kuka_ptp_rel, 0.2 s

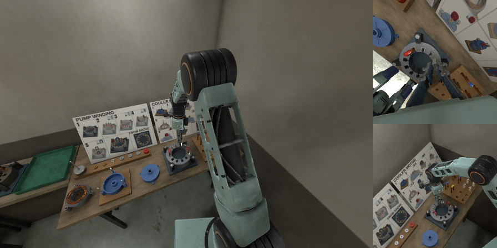R joints -20 36 -5 97 4 48 -67, 521 145 105, -2 0 -100, 98 -18 -2, 13. Torso joints 424. Base. Camera 4 131 695, 74 -4 -67, -5 -100 0

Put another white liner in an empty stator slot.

PTP_REL {A1 0.09, A2 0.57, A3 0.08, A4 0.05, A5 0.03, A6 -0.63, A7 -0.04}
GRIP(6.6)
